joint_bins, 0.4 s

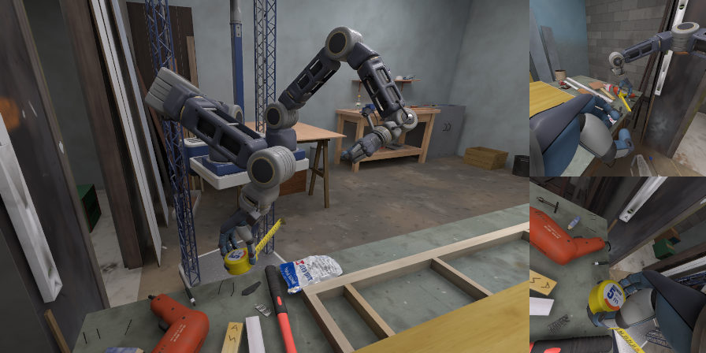R joints 50 71 62 85 109 -89 -6, 693 -335 104, 20 8 -98, -82 -53 -22, 50, tips 19 11 106, 17 77 105, 0 70 108, -11 59 104. L joints 15 40 3 104 -122 -79 98, 616 54 248, -61 -54 -58, -62 78 -7, 11, tips 14 -23 91, 14 -56 92, 6 -37 62, -8 -34 55. Torso joints 588. Camera 1097 -536 452, -79 51 -34, 55 84 0

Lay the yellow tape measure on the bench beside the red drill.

103 151 103 70 116 100 94 110 128 128 128 128 128 128 128 128 128 128 128 128 128 128 128 128 128 128 128 35 128 128 128 128 128 128 128 128 128 128 128 128 128
